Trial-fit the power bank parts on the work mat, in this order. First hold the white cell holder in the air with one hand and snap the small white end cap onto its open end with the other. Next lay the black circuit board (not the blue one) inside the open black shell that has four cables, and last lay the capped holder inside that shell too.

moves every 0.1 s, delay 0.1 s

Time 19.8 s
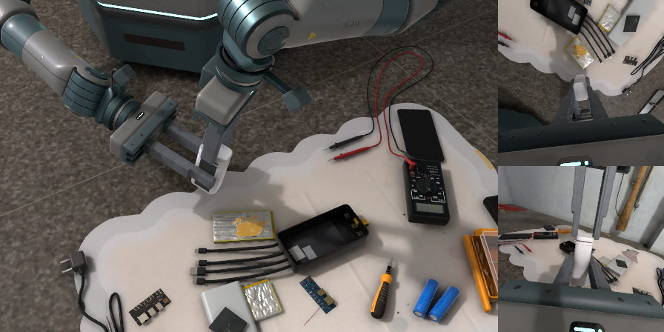C551 R496660375585526454453501412032e382633469 L494646376477597512453500412031e572599422

L497515502500500500500
L497515503
L497513503
L498509502
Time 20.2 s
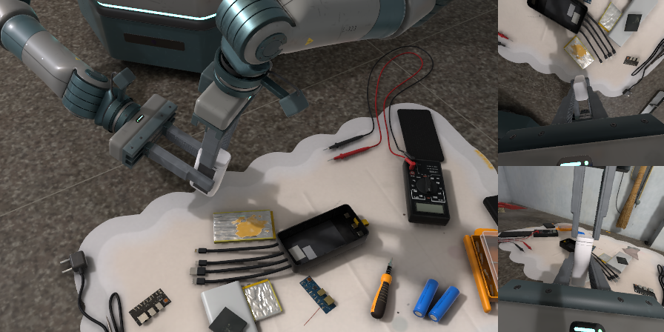C551 R495663376585528455452501412032e382633469 L493649377477597511453499412031e572600422

L500501501
L502493500
L503488499
L503486499
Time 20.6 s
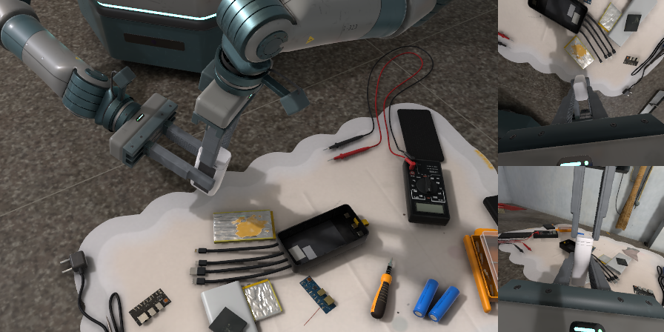C551 R495661375585526454452501412032e382633469 L494647377477597511453499412031e572600422

L503489499
hold
hold
hold
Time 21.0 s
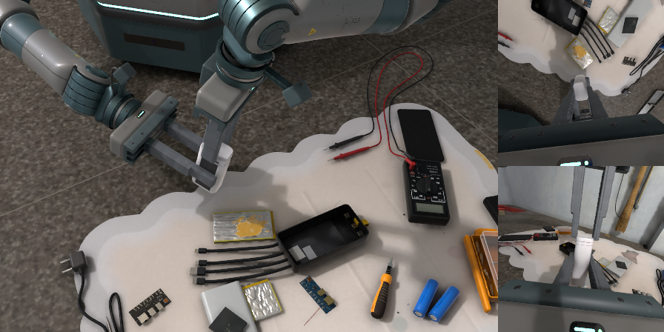C551 R496659375585525454453501412032e382632468 L494645376478597511453499412031e573599422

L500496500501500500517
hold
L500496500
hold
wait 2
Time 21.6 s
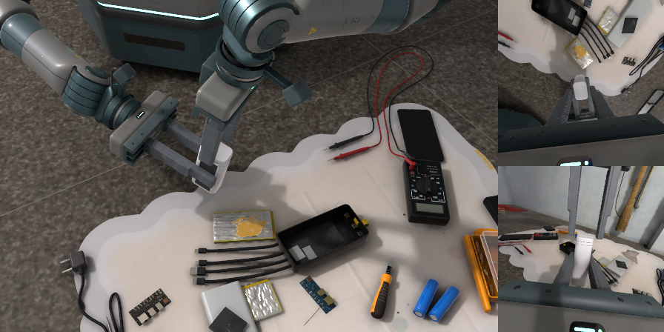C551 R496660375585526454453500412032e382632468 L494644376478597511453499412048e572598422

L500498501
L501494500
L502488499
L503482496499502500500
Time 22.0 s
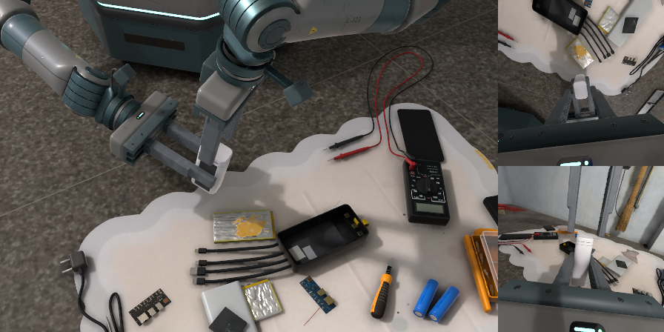C551 R496660375585526454453500412032e382633469 L494644376478597512453500412048e572598421

L503480493499506500500
L500484490497511500500
L495492487496515499500
L492499485495518499500
